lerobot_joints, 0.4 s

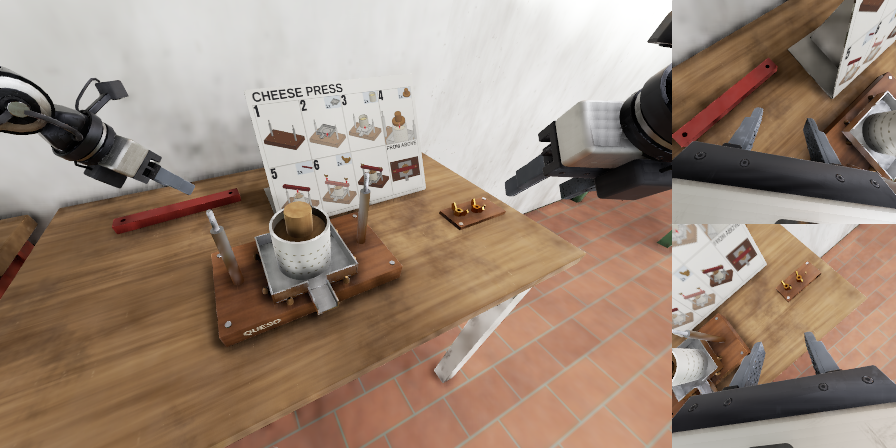R joints 86 59 -53 132 -103 104 65, 410 -220 225, 57 1 -82, 1 -100 0, 56. L joints 82 80 -71 109 -92 66 8, 488 347 148, 54 -22 -81, -38 -93 0, 58. Torso joints 310. Base. Head 6 41. Camera 124 8 392, 75 8 -66, 10 -99 0
{"right_j1.pos": 85.9, "right_j2.pos": 58.6, "right_j3.pos": -53.0, "right_j4.pos": 132.2, "right_j5.pos": -102.8, "right_j6.pos": 104.0, "right_j7.pos": 65.2, "right_grip.pos": 51, "left_j1.pos": 82.4, "left_j2.pos": 80.1, "left_j3.pos": -71.1, "left_j4.pos": 109.1, "left_j5.pos": -91.9, "left_j6.pos": 66.0, "left_j7.pos": 7.5, "left_grip.pos": 53, "t1.pos": 310.3, "forward.pos": 0.0, "left.pos": 0.0, "turn_left.pos": 0.0, "pan.pos": 5.8, "tilt.pos": 41.0}

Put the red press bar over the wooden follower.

{"right_j1.pos": 85.9, "right_j2.pos": 58.6, "right_j3.pos": -53.0, "right_j4.pos": 132.2, "right_j5.pos": -102.8, "right_j6.pos": 104.0, "right_j7.pos": 65.2, "right_grip.pos": 51, "left_j1.pos": 76.3, "left_j2.pos": 76.2, "left_j3.pos": -71.5, "left_j4.pos": 87.0, "left_j5.pos": -75.6, "left_j6.pos": 62.6, "left_j7.pos": -31.3, "left_grip.pos": 53, "t1.pos": 310.3, "forward.pos": 0.0, "left.pos": 0.0, "turn_left.pos": 0.0, "pan.pos": 5.7, "tilt.pos": 41.0}
